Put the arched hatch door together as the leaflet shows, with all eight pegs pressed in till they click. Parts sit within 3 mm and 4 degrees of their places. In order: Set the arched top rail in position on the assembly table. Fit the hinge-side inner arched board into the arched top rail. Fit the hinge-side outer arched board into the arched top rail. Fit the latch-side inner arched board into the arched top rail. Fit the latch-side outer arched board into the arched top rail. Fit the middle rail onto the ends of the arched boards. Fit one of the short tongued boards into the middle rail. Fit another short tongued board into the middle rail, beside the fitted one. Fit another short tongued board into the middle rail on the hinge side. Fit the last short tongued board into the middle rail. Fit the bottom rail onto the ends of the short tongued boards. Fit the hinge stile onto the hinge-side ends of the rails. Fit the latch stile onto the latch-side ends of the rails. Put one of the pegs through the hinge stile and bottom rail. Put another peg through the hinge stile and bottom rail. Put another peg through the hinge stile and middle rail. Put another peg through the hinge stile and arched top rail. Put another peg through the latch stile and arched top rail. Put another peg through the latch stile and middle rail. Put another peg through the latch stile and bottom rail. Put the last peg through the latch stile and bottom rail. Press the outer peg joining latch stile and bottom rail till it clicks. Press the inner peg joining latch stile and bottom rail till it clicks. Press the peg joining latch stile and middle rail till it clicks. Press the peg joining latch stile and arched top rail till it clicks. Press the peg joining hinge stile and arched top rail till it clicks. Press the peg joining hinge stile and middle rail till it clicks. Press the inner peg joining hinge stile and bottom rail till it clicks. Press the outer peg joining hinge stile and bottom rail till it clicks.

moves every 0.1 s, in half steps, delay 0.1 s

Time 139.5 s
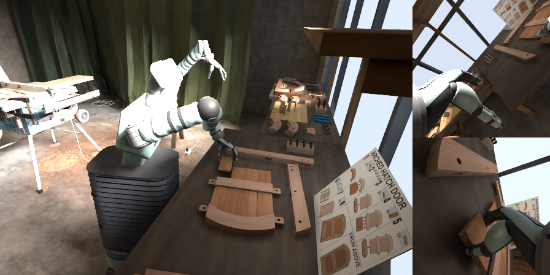C526 R529656501491590458598500479054t513506604i518572605m503573605e504574462 L518576616500600500407500538081t513510603i518411604m503410605e451581654

R501506498
R498502499t500524497i499484499m501491499
Rt500508500i500495500m500497500
Rt501500500i500501500m500501500
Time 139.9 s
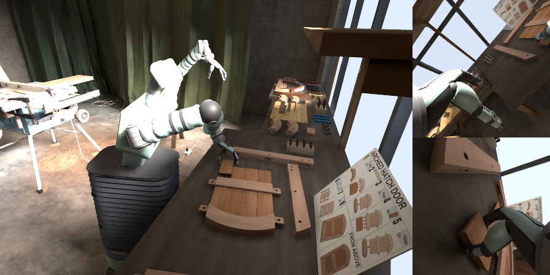C526 R530659501491590458598500479054t512506604i517572605m504573605e505577462 L518576616500600500407500538081t513510603i518411604m503410605e451581654

Rt501499500i500501500m500501500
Rt501499500i500502500m500502500
Rt500498500i500502500m500502500
Rt500494500i500506500m500505500
Rt500492500i500509500m500508500
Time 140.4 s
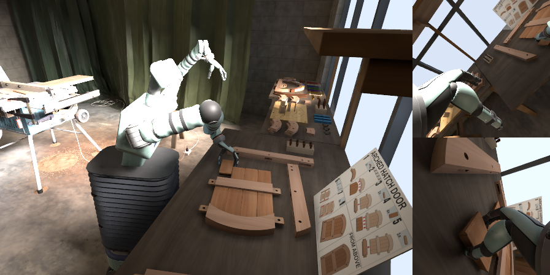C526 R530659501491590458598500479060t513503604i518575605m503575605e505577462 L518576616500600500407500538081t513510603i518411604m503410605e451581654

Rt500495500i500505500m500506500
Ri500501500m500502500
Rt500501500
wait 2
R501498518
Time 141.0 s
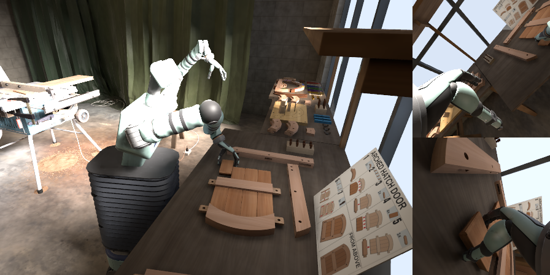C526 R530659501491590458598500479072t513497604i518581606m503582605e505577462 L518576616500600500407500538081t513510603i518411604m503410605e451581654

R507496538
R512494553
R511494555503500497500
R514492532516498489500
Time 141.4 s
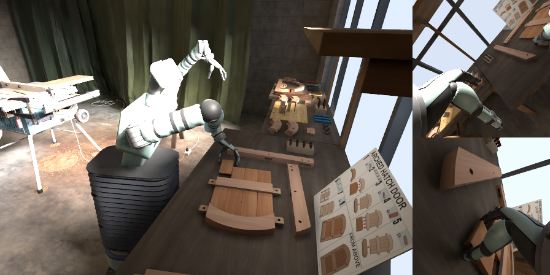C526 R532659508490590458598500479072t513497604i518581606m503581605e505578469 L518576616500600500407500538081t513510603i518411604m503410605e451581654

R518488504528496480500
R523488488539494471500
R524488484545496467500e502520416
R519488486538498473500
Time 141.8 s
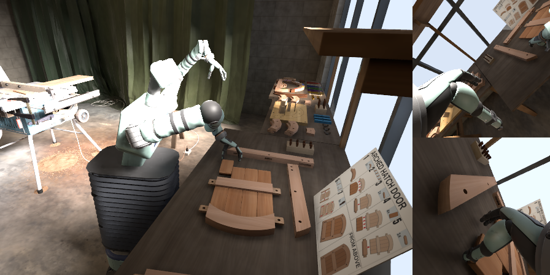C526 R537657512504597475598491481072t513497604i518581606m503581605e506578463 L518576616500600500407500538081t513510603i518411604m503410605e451581654

R512492488526498481500
R504496480
R495496467503500497500
R490498452
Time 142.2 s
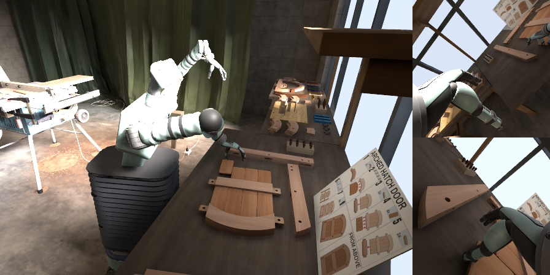C526 R541656510519598495596480479072t513497604i518581606m503581605e505582451 L518576616500600500407500538081t513510603i518411604m503410605e451581654

R489498441
R490498448
R491496461
R494496473
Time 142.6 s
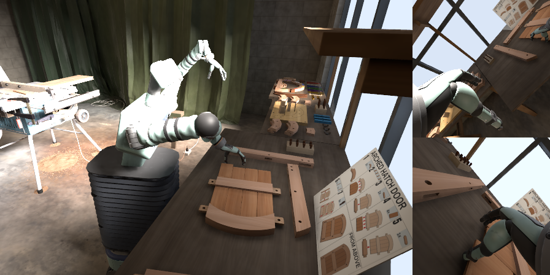C526 R539656499520598496596480479072t513497604i518581606m503581605e501582440 L518576616500600500407500538081t513510603i518411604m503410605e451581654

R494498484
R495498491
hold
hold
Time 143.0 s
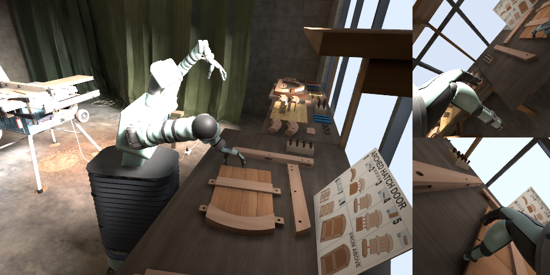C526 R538656495519598496596480479072t513497604i518581606m503581605e500582437 L518576616500600500407500538081t513510603i518411604m503410605e451581654

hold
hold
R499492502
R501482507500500504500
R502458505502500512500
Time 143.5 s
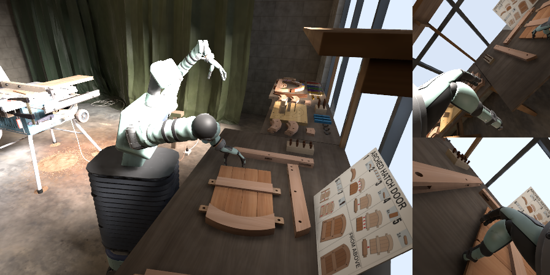C526 R538655496519598496596481479072t513497604i518581606m503581605e500581437 L518576616500600500407500538081t513510603i518411604m503410605e451581654

R500440500504500515500
R498454499504500511500
R498478499502500505500
hold
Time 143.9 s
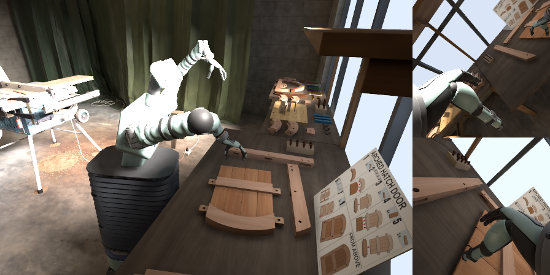C526 R538646496510599498597489479072t513497604i518581606m503581605e496576435 L518576616500600500407500538081t513510603i518411604m503410605e451581654

hold
hold
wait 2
Rt500496499i500505498m500502499
Rt500487497i500515494m500510497
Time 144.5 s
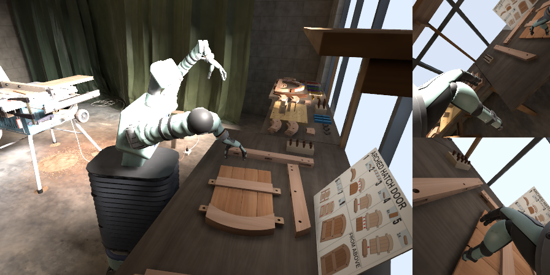C526 R538646496510599498597490479072t513497604i518581606m503581605e496575435 L518576616500600500407500538081t513510603i518411604m503410605e451581654

Rt499478492i500523489m500519493
Rt499478488i500523487m500520491
Rt500484488i500515490m500518490
Ri500507494m500512491
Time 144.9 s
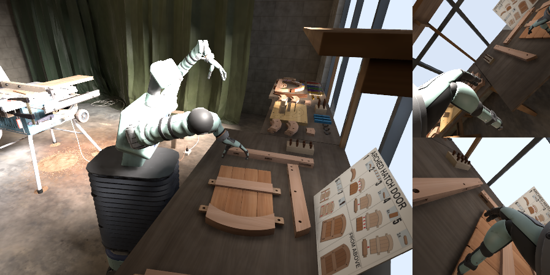C526 R538646496510599498597490479081t512477598i518603596m503598599e496575435 L518576616500600500407500538081t513510603i518411604m503410605e451581654

Rm500507495
Rt500499498
Rt500499499 B500500499
B504503492
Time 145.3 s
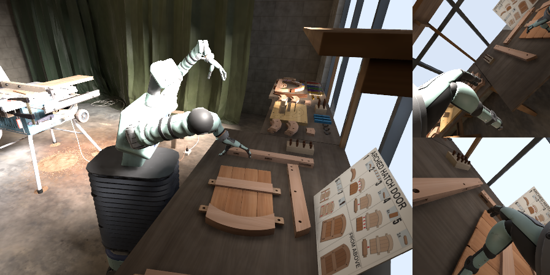C526 R538646496510599498597490479081t513469590i518610590m503610591e496575435 L518576616500600500407500538081t513510603i518411604m503410605e451581654

B512507480
B521511466
B528514453
B534517442
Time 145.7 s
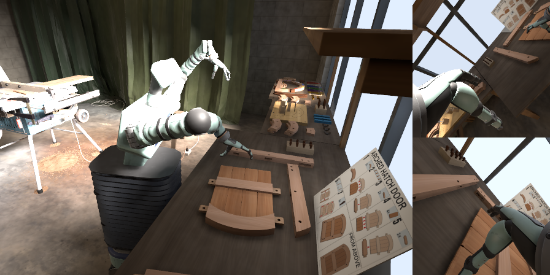C526 R541646491510599497596489473081t513469589i518610590m503611591e496576432 L527575612500600500410500543081t513510603i518411604m503410605e464581654

B539519435
B542521430
B543521428
B542521429
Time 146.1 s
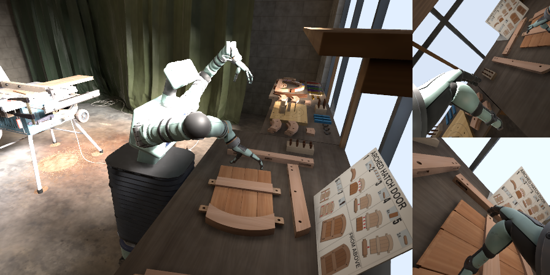C526 R549646473509599495589490455081t513469589i518610590m503611591e493575423 L560576593500600500420500560081t513510603i518411604m503410605e505581647

B540520434
B535517442
B529514452
R492494499 B521511464
